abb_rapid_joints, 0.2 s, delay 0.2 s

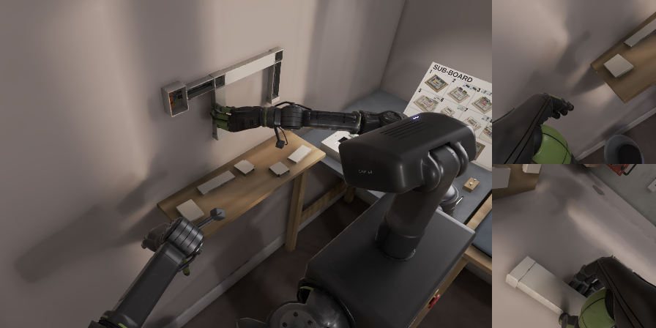R joints 81 49 -80 97 36 -12 -42, 667 -136 1132, 100 2 -7, -2 100 -4, 37, tips 15 21 124, 21 73 126, 4 73 125, -13 73 122, -28 70 109. L joints 91 67 -88 134 -122 78 -110, 420 228 997, 0 0 -100, -100 0 0, 96, tips 15 12 123, 21 -106 124, 4 -106 125, -13 -107 122, -28 -104 102. Torso joints 423. Base. Camera -69 434 1769, 54 -50 -68, -67 -74 1
T_ROB_R: MoveAbsJ [80.5,49.0,-79.6,97.2,36.3,-12.4,-41.8], vmax, fine, tool0;
T_ROB_R: g_MoveTo 37.3;
T_ROB_R: Set_thumb [15.2,20.9,124.3];
T_ROB_R: Set_index [20.6,73.4,125.7];
T_ROB_R: Set_middle [3.7,73.1,125.1];
T_ROB_R: Set_ring [-12.9,72.5,122.0];
T_ROB_R: Set_little [-27.5,69.8,109.5];
T_ROB_L: MoveAbsJ [90.9,67.3,-88.1,134.4,-122.4,77.9,-109.6], vmax, fine, tool0;
T_ROB_L: g_MoveTo 96.0;
T_ROB_L: Set_thumb [15.1,12.0,123.1];
T_ROB_L: Set_index [21.1,-105.6,124.2];
T_ROB_L: Set_middle [3.9,-106.2,125.3];
T_ROB_L: Set_ring [-12.6,-106.9,121.5];
T_ROB_L: Set_little [-28.1,-104.4,102.2];
Set_torso [422.9];
Set_base [0.0,0.0,0.0];

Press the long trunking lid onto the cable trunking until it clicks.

T_ROB_R: MoveAbsJ [80.1,49.1,-79.2,97.4,35.9,-12.7,-41.6], vmax, fine, tool0;
T_ROB_R: g_MoveTo 50.4;
T_ROB_R: Set_thumb [15.1,15.1,124.4];
T_ROB_R: Set_index [20.6,79.3,125.7];
T_ROB_R: Set_middle [3.7,79.4,125.1];
T_ROB_R: Set_ring [-12.9,78.2,122.0];
T_ROB_R: Set_little [-27.6,80.1,109.5];
